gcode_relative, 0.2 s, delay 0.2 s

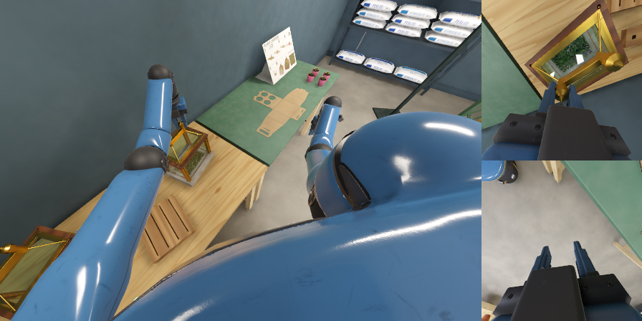R 443 -690 104, 0 0 -100, 98 -20 0, 46. L 689 -40 283, 0 0 -100, 19 98 0, 26. Base. Camera 92 -32 816, 48 -25 -84, -46 -89 0

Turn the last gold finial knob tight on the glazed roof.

T2 G91 G1 X0.2 Y-0.3 Z0.8 A0.0 B0.0 C0.0 S43.5
